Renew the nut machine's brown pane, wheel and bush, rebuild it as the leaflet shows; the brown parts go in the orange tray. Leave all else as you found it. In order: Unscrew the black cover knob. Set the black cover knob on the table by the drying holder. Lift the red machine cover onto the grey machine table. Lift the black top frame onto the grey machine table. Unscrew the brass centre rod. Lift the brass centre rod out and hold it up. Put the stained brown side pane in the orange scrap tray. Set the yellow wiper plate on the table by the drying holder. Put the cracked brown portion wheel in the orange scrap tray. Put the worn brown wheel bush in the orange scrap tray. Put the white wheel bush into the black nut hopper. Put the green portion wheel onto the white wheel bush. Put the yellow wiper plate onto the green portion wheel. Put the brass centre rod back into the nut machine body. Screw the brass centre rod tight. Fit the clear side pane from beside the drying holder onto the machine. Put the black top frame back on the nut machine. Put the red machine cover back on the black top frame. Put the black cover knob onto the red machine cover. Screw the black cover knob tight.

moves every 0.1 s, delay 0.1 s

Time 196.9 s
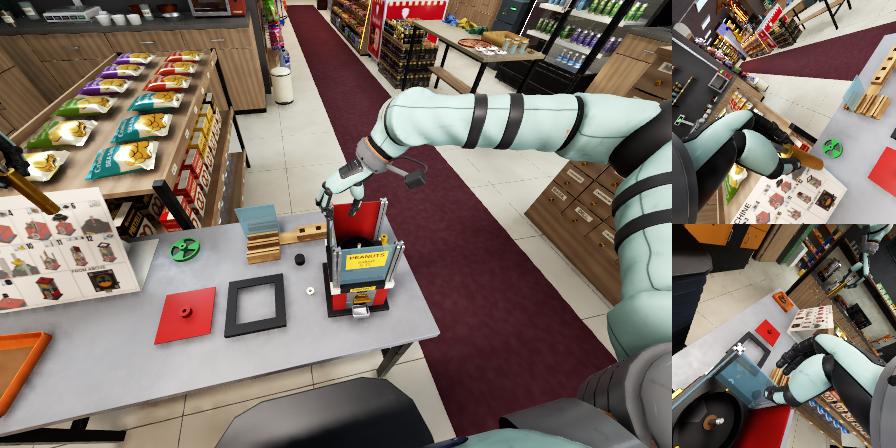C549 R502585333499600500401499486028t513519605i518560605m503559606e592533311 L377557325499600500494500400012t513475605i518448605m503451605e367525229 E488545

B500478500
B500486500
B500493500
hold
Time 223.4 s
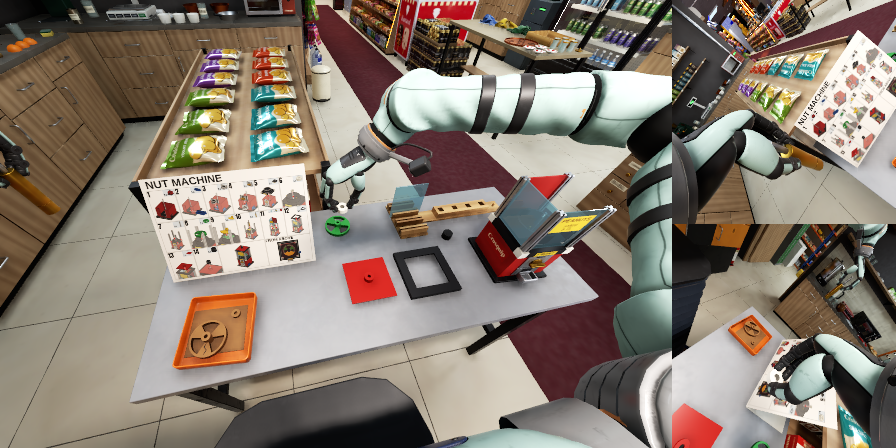C549 R503580333500600500401500487013t512525604i518553605m503550605e592527310 L377557325500600500494500400012t513475605i518448605m503451605e368525229 E488545

B500498500
B500493500
B500486500
B500478500
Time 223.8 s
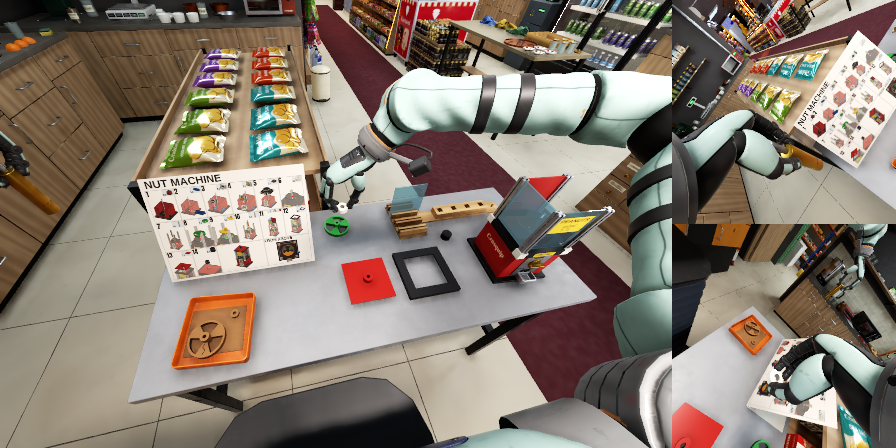C549 R504580333501600500401501487013t512525604i518553605m503550605e593527311 L378558325500600500494500400012t513475605i518448605m503451605e369525229 E488545

B500470500
B500463500
B500457500
B500451500
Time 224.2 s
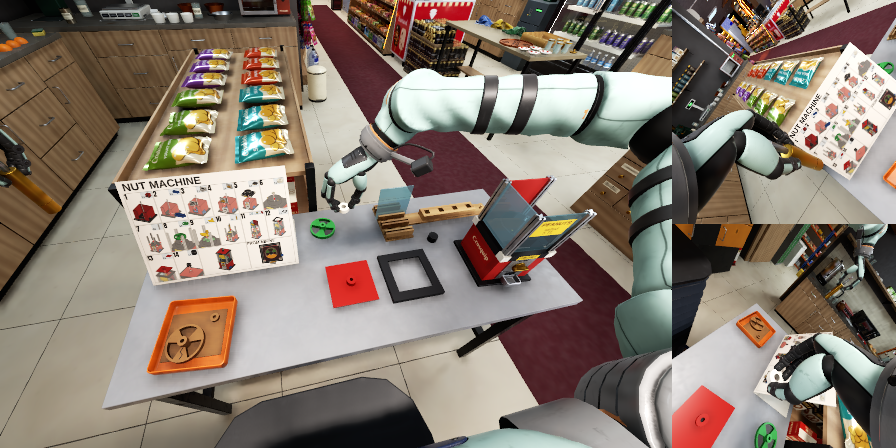C549 R504580334500600500401500487013t512525604i518553605m503550605e591527310 L378557325500600500494500400012t513475605i518448605m503451605e366525229 E488545

B500446499
B501441499
B501438500
B500435500
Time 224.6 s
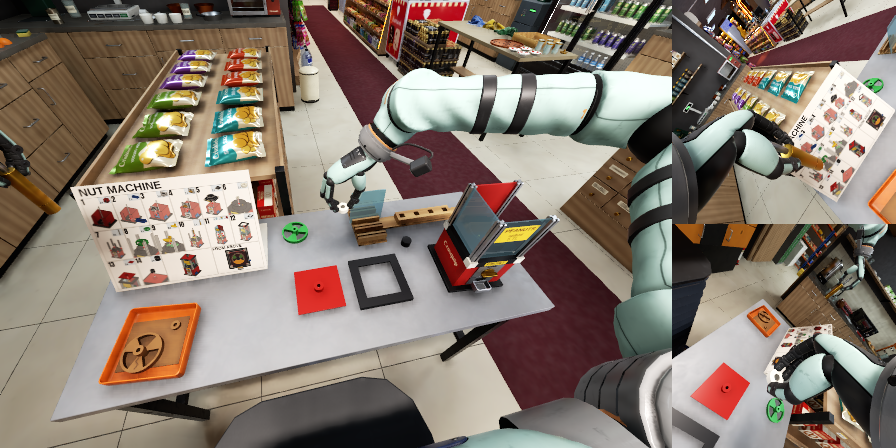C549 R504580334500600500401500487013t512525604i518553605m503550605e590527310 L378557325500600500494500400012t513475605i518448605m503451605e366525229 E488545

B500432499
B500431499
B500430500
B500430500
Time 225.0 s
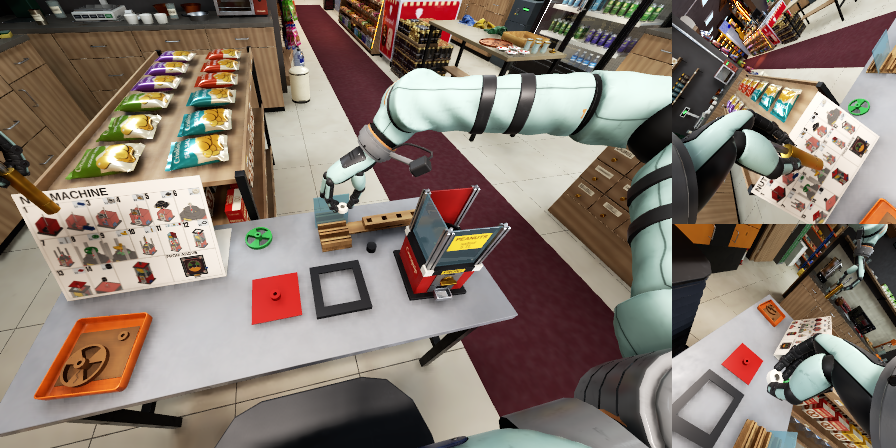C549 R503580333500600500401500487013t512525604i518553605m503550605e589527310 L377557325500600500494500400012t513475605i518448605m503451605e364525228 E488545

B500432500
B500434500
B500437500
B501441499
